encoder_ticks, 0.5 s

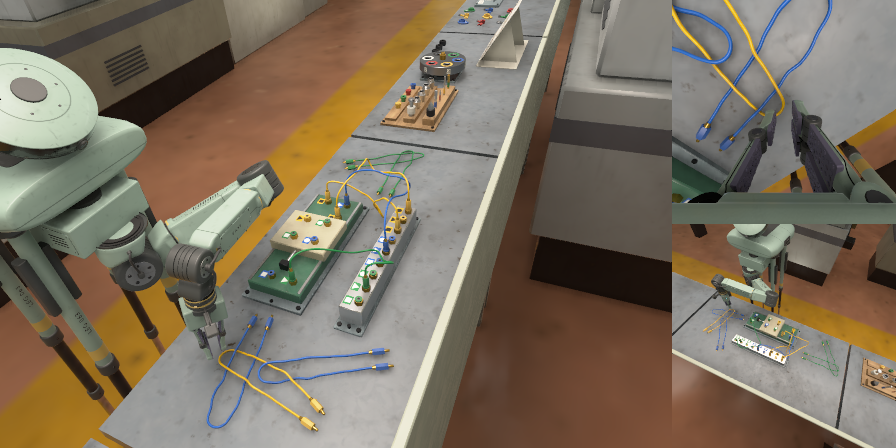R joints -59 102 66 137 60 94 -44, 501 -80 68, -5 -6 -100, -62 -78 8, 20. Torso joints 595. Base. Camera 1082 -487 893, -39 67 -63, 90 43 -9
1378,3211,2794,3604,2734,3120,1546,20,595,0,0,2048

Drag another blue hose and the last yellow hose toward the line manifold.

1377,3200,2809,3615,2748,3109,1548,20,595,0,0,2048
